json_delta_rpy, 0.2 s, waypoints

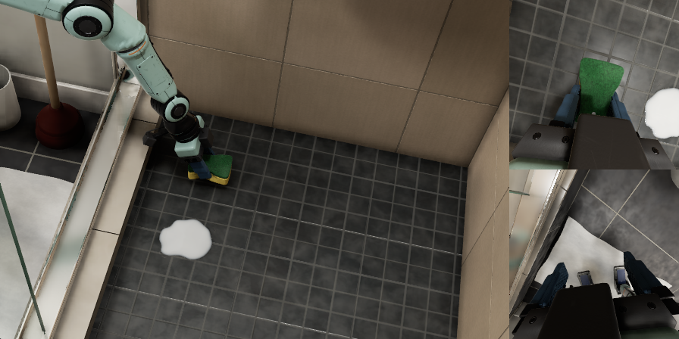R 298 0 313, 0 0 -100, 0 -100 0, 94. L 232 620 149, 24 29 -93, 77 -64 0, 47. Camera 1151 -13 1766, -43 37 -82, 55 83 8

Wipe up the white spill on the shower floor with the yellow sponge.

{"left": {"position": {"x": 52.1, "y": -37.0, "z": -11.1}, "rotation": {"roll": 0.0, "pitch": 0.0, "yaw": -8.0}, "grip": 0.48}}
